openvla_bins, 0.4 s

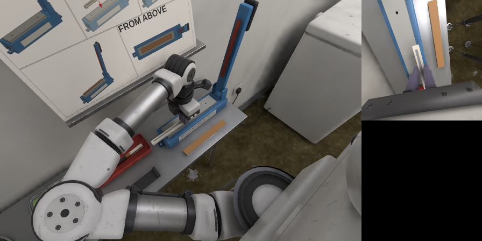R 12 -6 636, 6 54 84, 62 63 -46, 13. Base. Camera 646, -6 -54 -84

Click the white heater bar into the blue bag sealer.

161 90 155 128 128 128 0 128 128 128
